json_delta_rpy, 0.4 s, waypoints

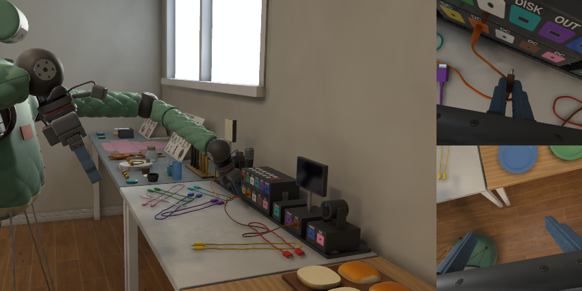R 394 -524 352, 41 8 -91, 20 -98 0, 110. L 863 193 78, 44 18 -88, 37 -93 -1, 11. Base. Camera 498 -1392 549, 17 97 -17, 99 -17 2

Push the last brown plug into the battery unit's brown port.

{"right": {"position": {"x": 0.6, "y": -0.7, "z": -0.8}}, "left": {"position": {"x": 25.9, "y": -4.4, "z": -23.6}, "rotation": {"roll": -0.4, "pitch": -0.2, "yaw": -9.0}, "grip": 0.00}}
